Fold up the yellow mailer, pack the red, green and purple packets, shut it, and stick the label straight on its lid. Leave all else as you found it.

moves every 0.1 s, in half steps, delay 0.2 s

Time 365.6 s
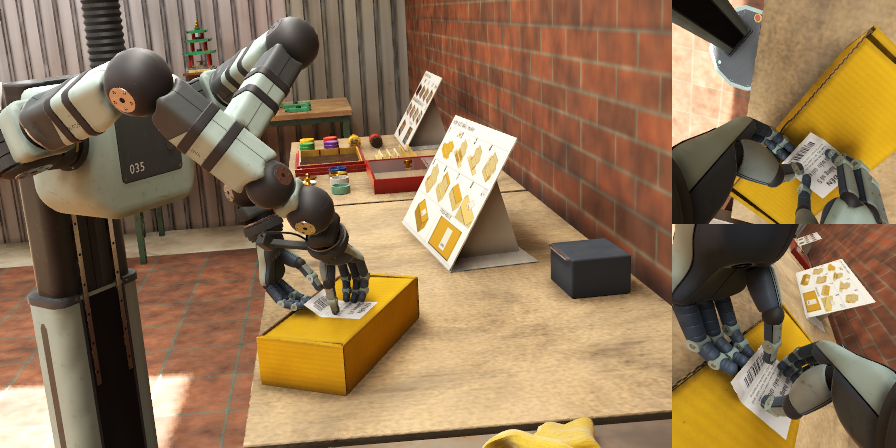C514 R494609562501600500544499590038t512515604i517565605m503565605r489566602e431515532 L482606567577553465550415482016t513475605i518446606m504447605r489446602e479509612

Rt499499500
hold
L494500505
Rt499499500 L484500509e501506499
L477498513
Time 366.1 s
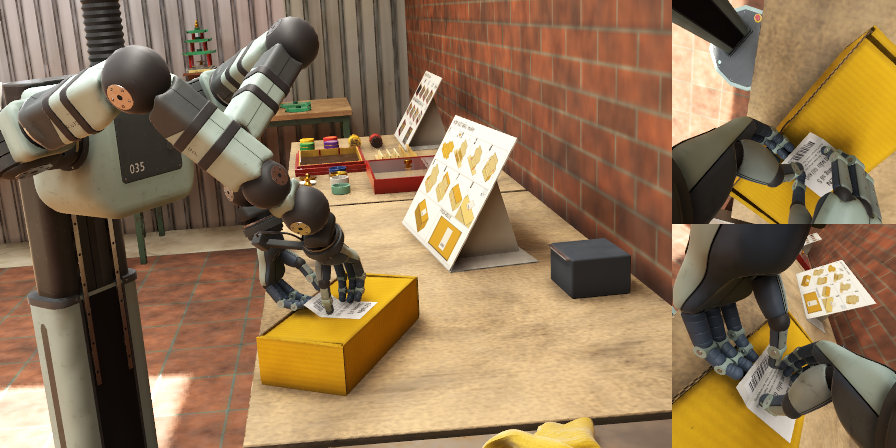C514 R493609563501600500544499590039t514514604i517565605m503565605r489566602e431514532 L482606567577553465550415482016t513475605i518446606m504447605r489446602e479509612

R496506501t498499500 L472498514
L467498517
L455494522m500501500
Rt498499501 L445488526m500503499
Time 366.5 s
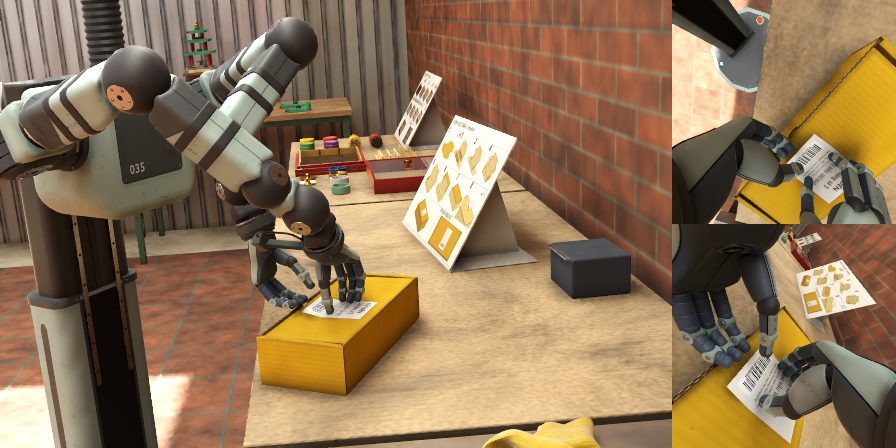C514 R493609563501600500544499590039t513513604i517565605m503565605r489566602e431514532 L477606569577553465550415481018t513475605i518446606m504444606r489446602e479509611

L443480527
L443474527e474484489
Rt498498500 L448472526500500497500e471484489
R497506503m500501500 L459478521
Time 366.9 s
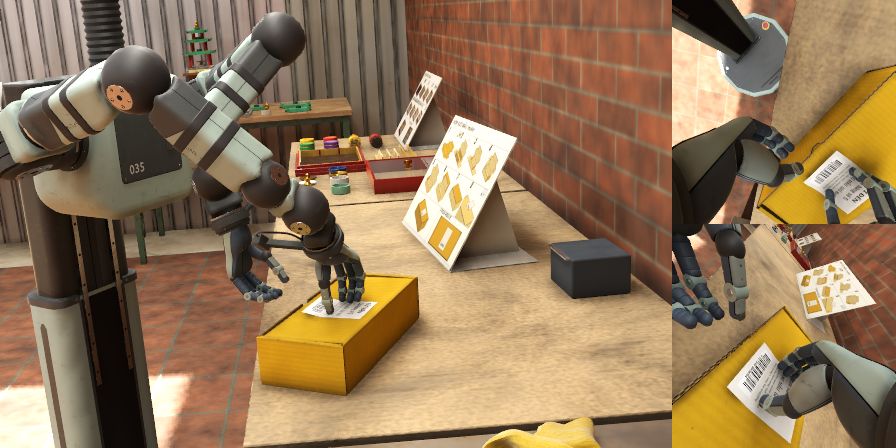C514 R493609563501600500544499590039t513514605i517565605m503565605r489566602e431514532 L466603574577553464550415481017t513475605i518446606m504445606r489446602e473506608

L480488510
L496496504
Rt499498500
hold
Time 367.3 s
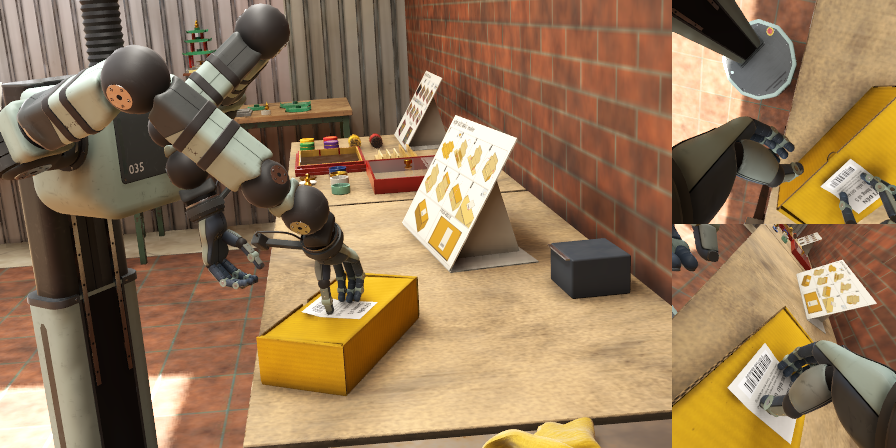C514 R492609563501600500544499590039t512514605i517565605m503566605r489566602e431514532 L458599577578552464548415481017t513475605i518446606m504446605r489446602e468503606

R491506502t500498500
R481504509
R471504513
R468504515t502498500
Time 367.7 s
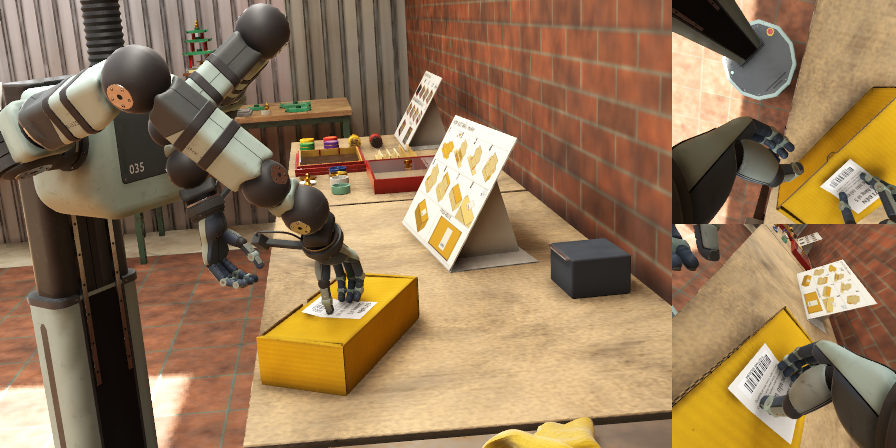C514 R492609563501600500544500590039t511514605i517565605m503566605r489566602e431514532 L458598577578552464549415481017t513475605i518446606m504446605r489446602e468503607

R468504515
R468504515t502500500
R473502509t502500500
R481504493t502503500i500499500m500499500
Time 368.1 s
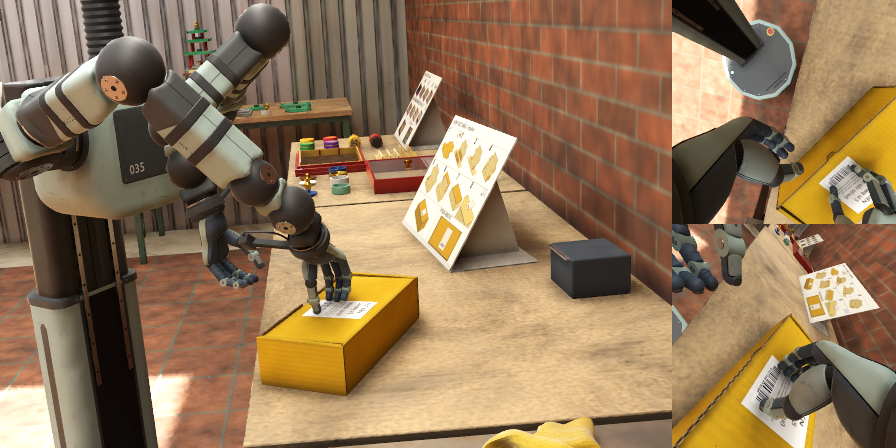C514 R486609566501600500544499590042t511511604i517565605m503566605r489566602e429511532 L458598577578552464549415481017t513475605i518446606m504446605r489446602e468503607

R487504482t501508500i500496500m500498500
R488504478t501509499i500495500m500496500
R497504479i500497500m500497500
R512504481t500499500i501500500m500499500
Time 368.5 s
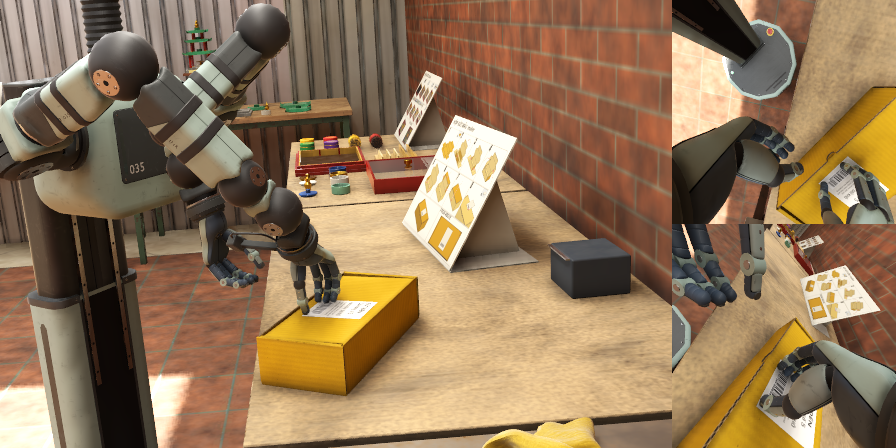C514 R482609565501600500544499590037t513516604i517564605m503566605r489566602e428509530 L458598578578552464549415481017t513475605i518446606m504446605r489446602e468503607

R525504483t499497500i500502500
R530504486t499496500
R530504486t499494501i500503500m500502501
R530504486t499494501i500503500m500503501
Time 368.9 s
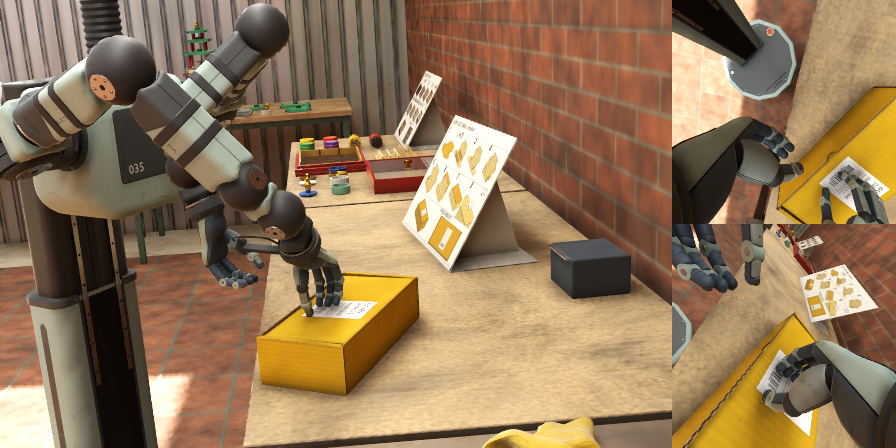C514 R484609561501600501544499590030t513520604i518562605m504563604r489566602e428511529 L458598577578552464548415481017t513475605i518446606m504446605r489446602e468503607

R532506485t499494501i500503500
R530506486t498495500m499503501
R529506484t497496500
R531506483t496497500m499503501
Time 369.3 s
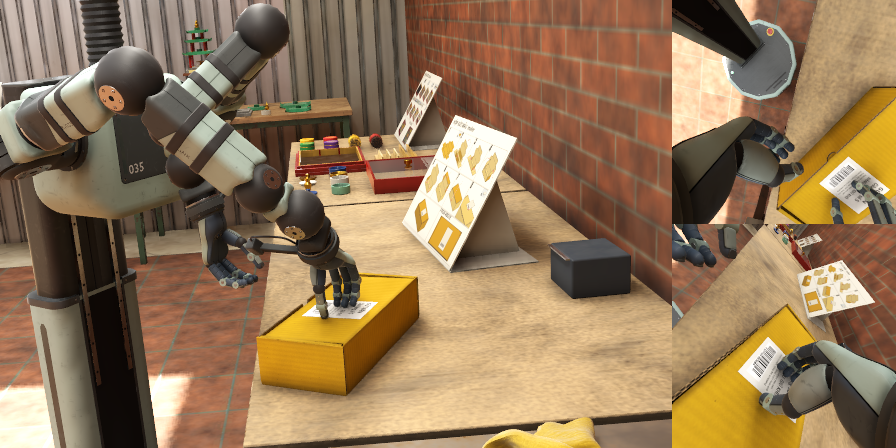C514 R492609558501600501544499590038t515515604i518565605m504564605r489566602e430515530 L458598578578552464548415481017t513475605i518446606m504446605r489446602e468503607

R526506487t496498500
R513506494
Rt496500500i500499500
Rm500502502
